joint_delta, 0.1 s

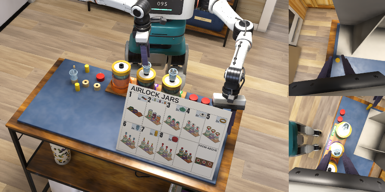R joints 123 25 -102 90 -58 86 159, 452 -63 248, 1 12 -99, 99 -11 0, 46. L joints 93 27 -96 47 89 -70 18, 712 283 91, 34 -1 -94, -4 -100 0, 37. Torso joints 378. Base. Camera 1689 -67 1318, -69 0 -73, -4 100 4

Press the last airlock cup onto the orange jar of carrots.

R512554499533499520481504 L500499500500500500501500 B500500500
